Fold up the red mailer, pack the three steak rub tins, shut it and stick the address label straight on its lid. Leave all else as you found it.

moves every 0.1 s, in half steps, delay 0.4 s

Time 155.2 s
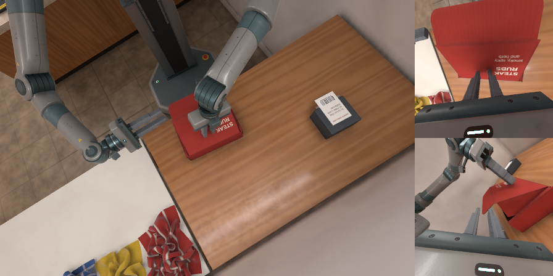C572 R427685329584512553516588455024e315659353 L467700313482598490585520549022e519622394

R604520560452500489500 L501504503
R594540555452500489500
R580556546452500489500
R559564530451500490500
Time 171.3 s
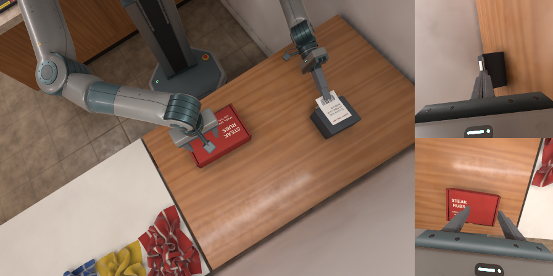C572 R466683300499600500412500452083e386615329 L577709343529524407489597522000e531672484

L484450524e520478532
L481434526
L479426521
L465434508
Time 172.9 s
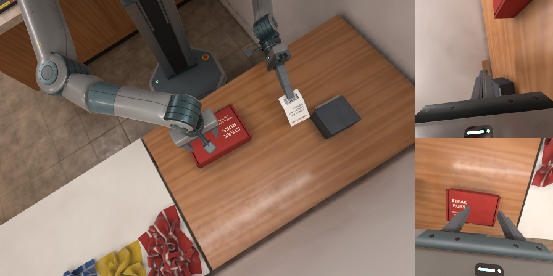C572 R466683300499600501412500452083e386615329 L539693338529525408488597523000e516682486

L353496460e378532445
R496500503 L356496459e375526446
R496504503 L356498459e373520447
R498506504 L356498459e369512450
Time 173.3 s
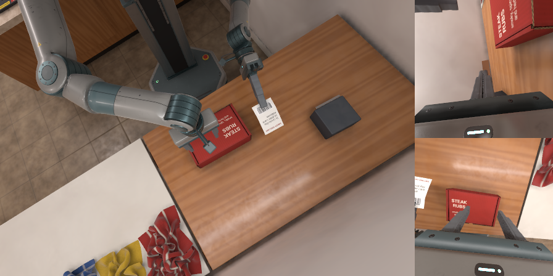C572 R466683300499600500412500452083e386615329 L515693331530525408488597523000e498691478

R499508502 L353498460e368506451
R499508502498500499500 L355498461e369498454
R499510502 L355498461500498500500e375492455
R499510502 L371506464e409488458
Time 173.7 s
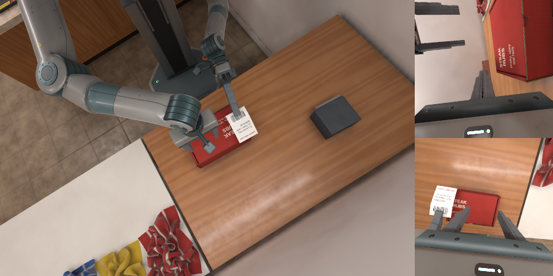C572 R465683300499600500412500452083e386615329 L492693324530525408488597523000e478696470

R499510502 L398518472e451490468
L435524483e486494478
R501504503 L468518492e501498487
Le505500494
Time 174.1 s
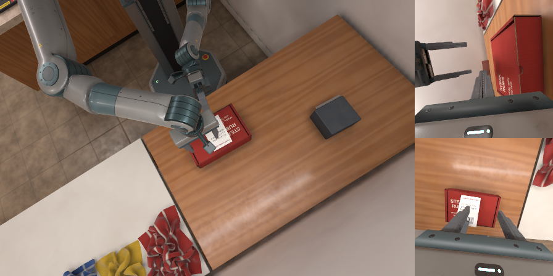C572 R465685300500600500412500452083e386616329 L468693317530525408488597523000e456697463

R501498503
hold
hold
hold
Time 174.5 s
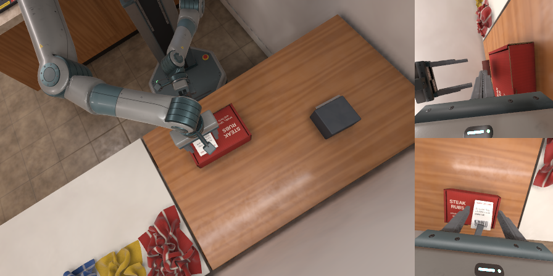C572 R465687299500600500412500452083e386617329 L457696314531525408488597523000e449696459

hold
R501496503 L505500504
hold
hold
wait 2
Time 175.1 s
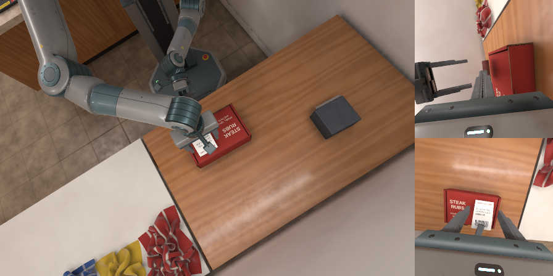C572 R465687299500600500412500452083e386617329 L457697314531525408488597523000e450696459

R501520503500500500460 L501510503
R504544502500500500460 L500524504
R504564500500500500460 L498534510
R505570498500500500484 L496536514
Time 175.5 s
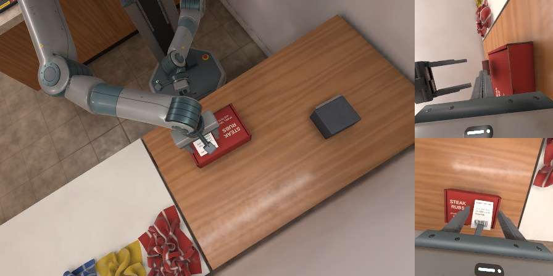C572 R466686300500600500412500452083e386617329 L458697314531525408488597523000e450696459

R504570497 L496534514
R503568499 L496532514
R502560501 L496524509
R500552500 L497512505500502500500
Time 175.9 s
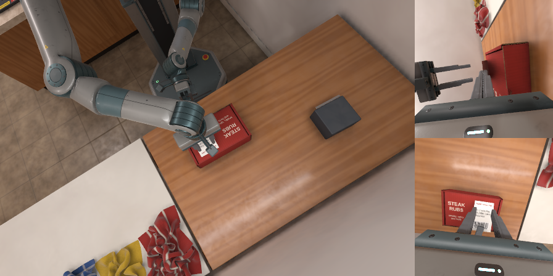C572 R466693299500600500412500452032e387619331 L458701315531525408488597523000e449696460

R500544500 L498502504
R501538503
R500526504
hold
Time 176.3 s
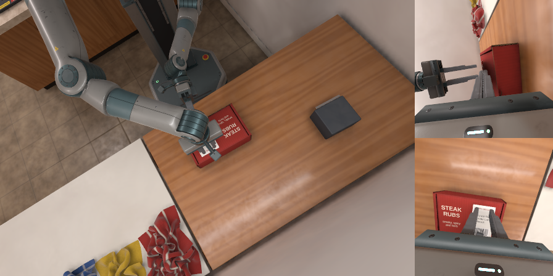C572 R467705299500600500412500452031e390624333 L457706317531525408488597523000e447696463

R499504502
hold
hold
hold
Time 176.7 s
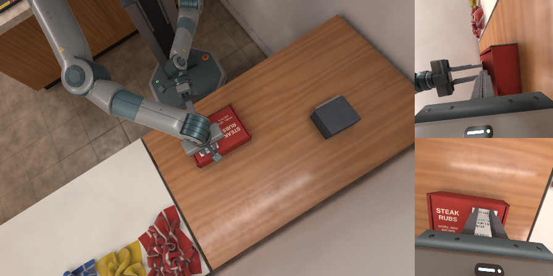C572 R467710299500600500412500452031e392627335 L457706317530525408488597523000e447696463

L499494502500500500513
L499490502
Le507500494
L497492505
L488494525
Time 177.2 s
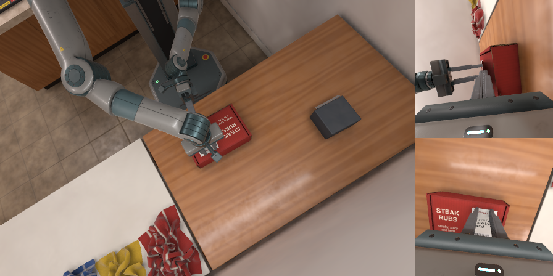C572 R467710299500600500412500452031e392628335 L457706317530525408488597523003e447696463

L476494546e484504539
L462498571505500504500e477504558
L457506582510500507500e477502562
L465532565519500511500e487500542
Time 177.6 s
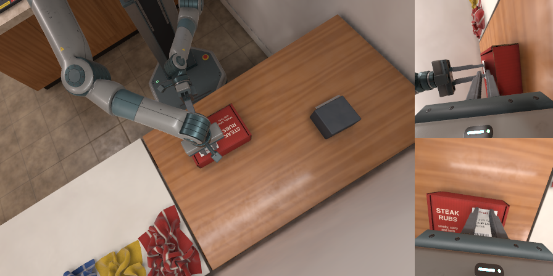C572 R467710299500600500412500452031e392628335 L457705317530525408488597523013e448696463

L480558539523498513500e498500514
L497558505520498509500e509500486
R497504505 L509542485e513500473
R488504521 L511518481e512500475
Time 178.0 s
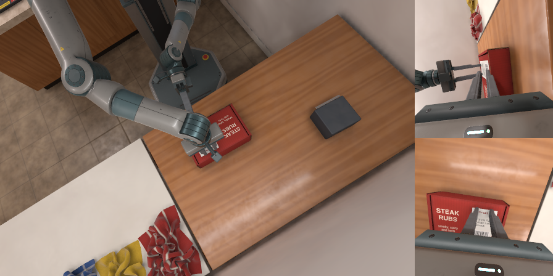C572 R467710299500600500412500452031e392628335 L451705328529529409486595526013e445697471

R476506542 L508506488e508500484
R465506561 Le505500494
R460506572502500501500
R459506573
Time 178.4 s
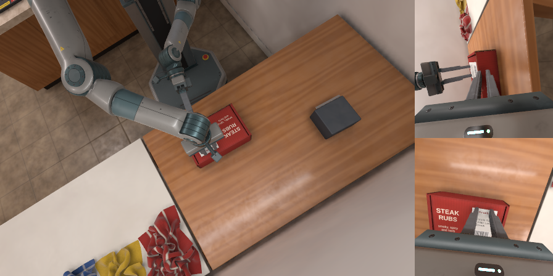C572 R467710299500600500412500452031e392628335 L450714329528539413481592535013e445697472

R462506573
R462506573
R463506569
R472504551
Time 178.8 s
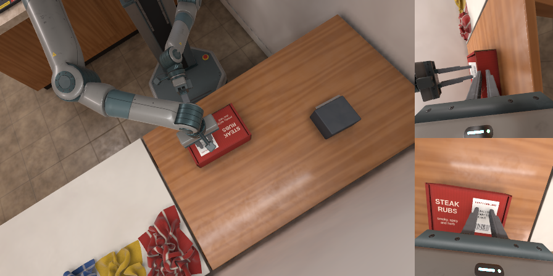C572 R462711307501600498412500452032e383630333 L451714328528540413481592535013e446697471

R483504532
hold
hold
hold
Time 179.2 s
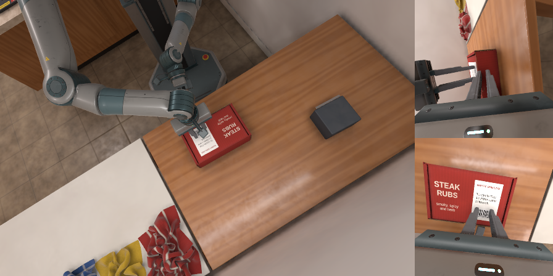C572 R457711317501600498412500452031e374632332 L451714328528540413481592535013e446697471

R496460503502500501532 L500482533499502502538
R491418500 L502464563
R471386486 L514438579
R446384475 L531420576500500500500e532504550
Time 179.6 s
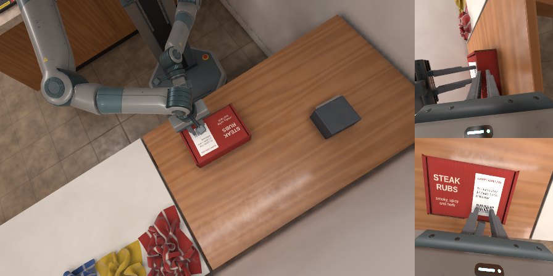C572 R455711319500600499412500452031e372633331 L451714328528540413481592535013e446697470

R420398463 L546412568502500501500e544506534
R406410451 L553410560e551504524
R400414444 L556410559e551504519
R401420447 L553414556e547502513
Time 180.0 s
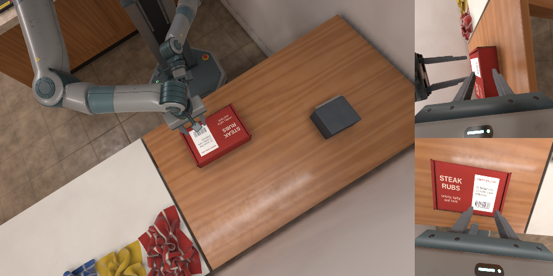C572 R453699318500600500412500452063e370629329 L452708337527540412480591536051e447697477

R428442464 L540436543500498500500e534502507
R459468483 Le518500500
hold
hold
